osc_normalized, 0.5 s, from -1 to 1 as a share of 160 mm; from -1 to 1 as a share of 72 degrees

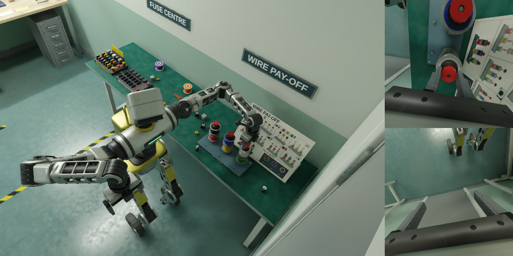R 296 -274 437, 0 0 -100, 0 100 0, 110. L 360 443 182, 0 0 -100, 5 100 0, 33. Base. Camera 712 -397 1315, -44 47 -77, 70 72 4

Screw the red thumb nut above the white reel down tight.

[0.000, 0.000, 0.000, 0.000, 0.000, 0.000, -1.00, -0.001, 0.000, 0.009, 0.002, -0.002, -0.010, 0.18, 0.000, 0.000, 0.000]
